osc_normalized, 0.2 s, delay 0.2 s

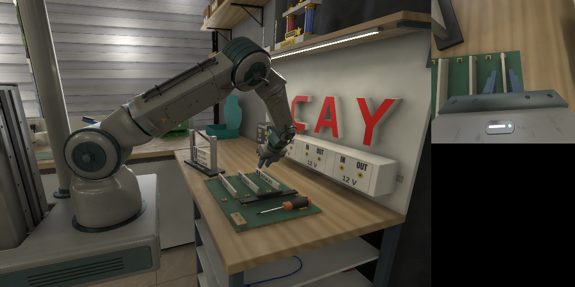R 620 266 957, -3 57 -82, 100 4 0, 26. Base. Camera 192 -513 1285, 25 93 -25, 96 -27 -2

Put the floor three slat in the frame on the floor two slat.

[0.000, 0.003, -0.101, 0.000, 0.000, 0.000, 0.53, 0.000, 0.000, 0.000]
